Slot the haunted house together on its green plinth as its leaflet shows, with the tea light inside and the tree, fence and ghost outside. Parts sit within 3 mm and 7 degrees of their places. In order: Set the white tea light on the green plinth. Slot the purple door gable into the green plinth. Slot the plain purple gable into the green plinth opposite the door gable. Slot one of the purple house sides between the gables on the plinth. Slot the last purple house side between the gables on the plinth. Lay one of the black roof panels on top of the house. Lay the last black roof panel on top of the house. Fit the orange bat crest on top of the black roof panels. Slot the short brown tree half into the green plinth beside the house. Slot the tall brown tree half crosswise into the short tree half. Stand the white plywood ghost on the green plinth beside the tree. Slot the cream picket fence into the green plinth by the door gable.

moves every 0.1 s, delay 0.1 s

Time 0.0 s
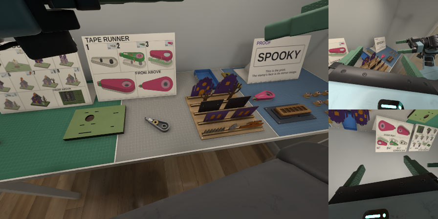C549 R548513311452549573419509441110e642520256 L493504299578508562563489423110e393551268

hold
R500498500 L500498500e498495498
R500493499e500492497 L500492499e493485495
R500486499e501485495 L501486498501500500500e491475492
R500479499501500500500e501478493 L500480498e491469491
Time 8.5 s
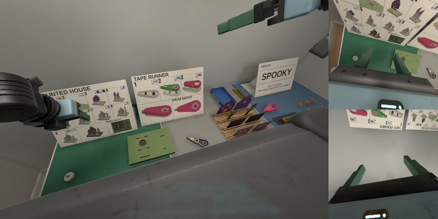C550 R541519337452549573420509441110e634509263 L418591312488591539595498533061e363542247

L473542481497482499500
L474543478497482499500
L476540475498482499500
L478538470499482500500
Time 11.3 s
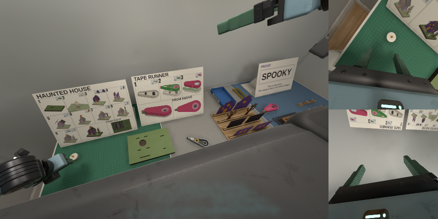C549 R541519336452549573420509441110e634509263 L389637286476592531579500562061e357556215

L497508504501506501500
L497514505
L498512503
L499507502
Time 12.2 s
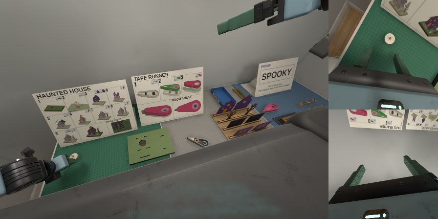C549 R541519336452549573420509441110e634509263 L388642288477591534582500557061e357558217

L498487523506500504500
L497493519505500503500
L497505513
L496515509
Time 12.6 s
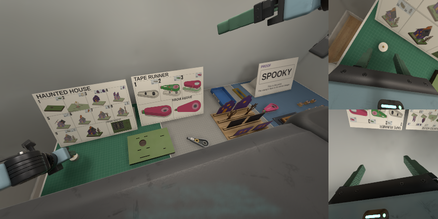C550 R541519336452549573420509441110e634509263 L386638298472587541582500557061e357559222

L497514505
L499507502
L500502500
hold
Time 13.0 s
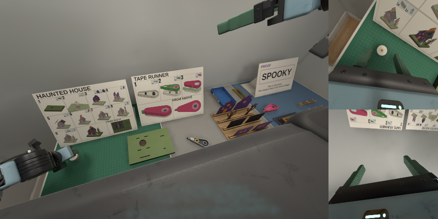C550 R541519336452549573420509441110e634509262 L385642299472587541582500557061e358560223

hold
hold
L497508503e501500505
L495516506
L494520507
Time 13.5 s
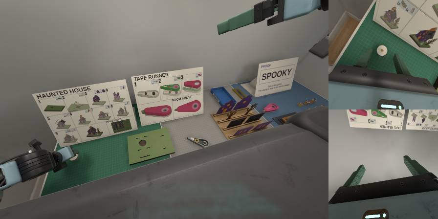C549 R541519337452549573420509441110e634509263 L385644300472587541582500557061e358560224

L494521506500500501500
L496517506
L497514504
L498509502
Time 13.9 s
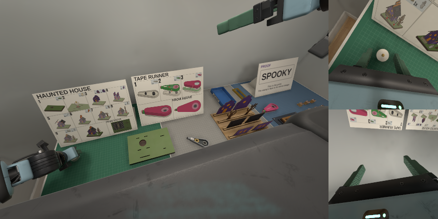C549 R541519337452549573420509441110e634509263 L382653303471586541582500557061e360565229

L499504500
hold
L501501500
hold
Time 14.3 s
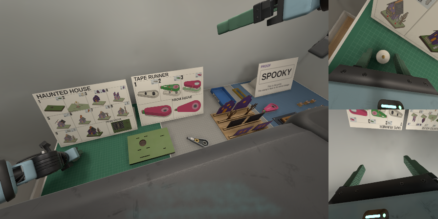C549 R541519337452549573420509441110e634509263 L382655304471586541582501557061e360565229

L500500500
L500499500500500500460
L500500500500500500460
L500500500500500500460
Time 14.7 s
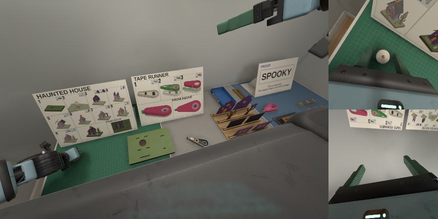C549 R541519337452549573420509441110e634509263 L382655303471586541582501557053e360565229

L500500500500500500462
L500498500
L500490500
L501480500
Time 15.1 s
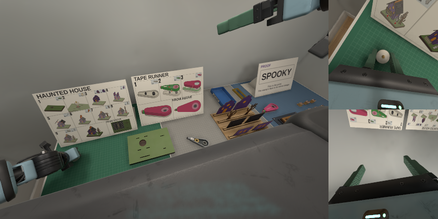C549 R541519337452549573420509441110e634509263 L382654303471586541582501557035e360565229

L505470501500501500500
L512465503500504499500
L526466507499507498500
L539472510498510498500e502491517
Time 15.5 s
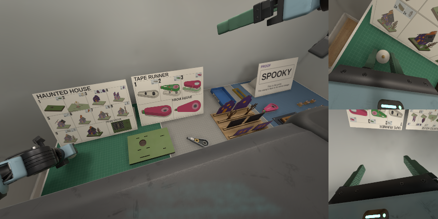C549 R541519337452549573420509441110e634509263 L385643304473586542584500555035e358560226

L548479512498513498500
L552485513498514498500
L555490513499514498500
L555492513499515499500
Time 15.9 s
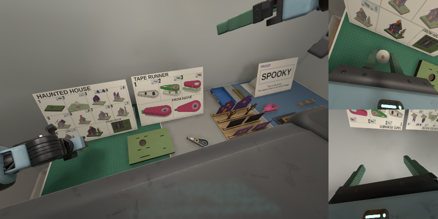C549 R541519337452549573420509441110e634509263 L407632310485589544593498536035e362559240

L555495513500515499500
L555497513500515499500
L556500512501515499500e523505539
L555501512501514500500e526505538
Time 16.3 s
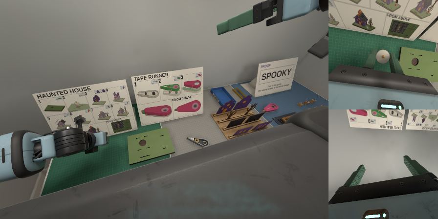C549 R541519337452549573420509441110e634509263 L432630316496589546599497514035e370562257

L555502512502514501500e530508536
L555503512502514501500
L553508510502514501500
L549511510503513501500
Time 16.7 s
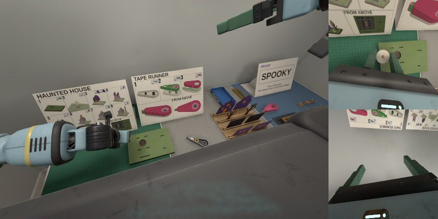C549 R541519337452549573420509441110e634509263 L453632321503588548600499495035e381565269

L536517507502509501500
L522522504501505500500
L510524502501503500500
L502522501
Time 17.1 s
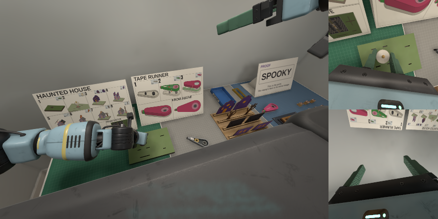C550 R541519337452549573420509441110e634509263 L469640324509587549598500481035e394572277

L499516500
L500509500
L500505500
hold
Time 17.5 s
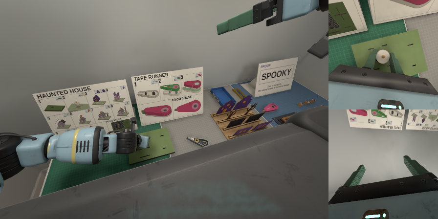C549 R541519337452549573420509441110e634509263 L470646324510586550598501480035e395575276

L500501500
hold
hold
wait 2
L498503498
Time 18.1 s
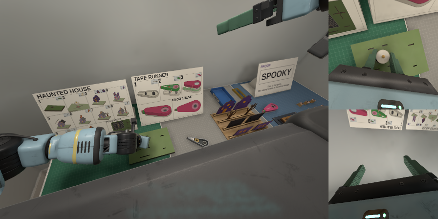C549 R541519337452549573420509441110e634509263 L470647324510586550598501480035e395575276

L496506496499500499500
L497507497
L499506499
L500505500
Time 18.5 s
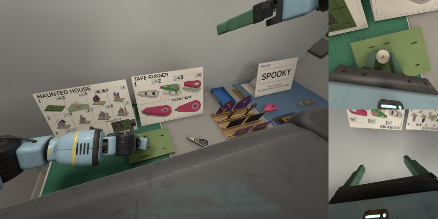C549 R541519337452549573420509441110e634509263 L469649323510587549598499480035e394576275

L500504500
L500505500
L500506500
L500505500
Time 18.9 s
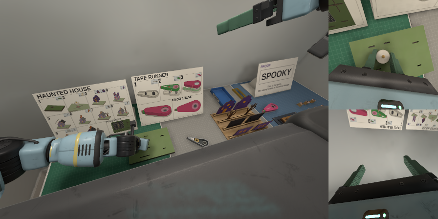C549 R541519337452549573420509441110e634509263 L469652323510587549598500480035e394577275

L500504500
hold
hold
hold
R503503500499500496500 L500502500500500500515
